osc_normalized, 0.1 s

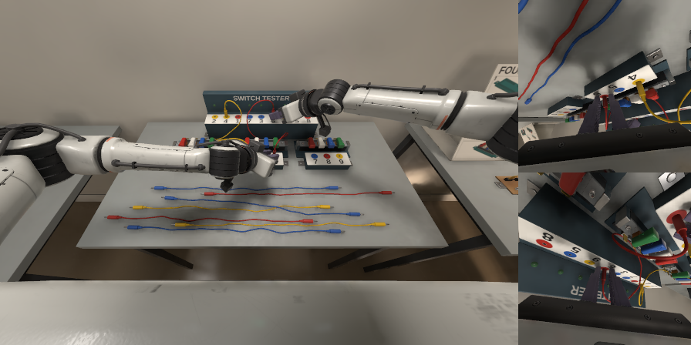R 685 -60 98, 63 45 -64, -59 81 0, 20. L 531 -43 48, 63 -45 -64, 59 81 0, 20. Base. Head 0 54. Camera 143 0 491, 58 0 -81, 0 -100 0

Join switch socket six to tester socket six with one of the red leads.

[-0.059, -0.043, 0.075, -0.031, 0.019, 0.017, 0.69, -0.059, 0.040, 0.081, 0.024, 0.012, -0.013, 0.69, 0.000, 0.000, 0.000, 0.000, 0.000]
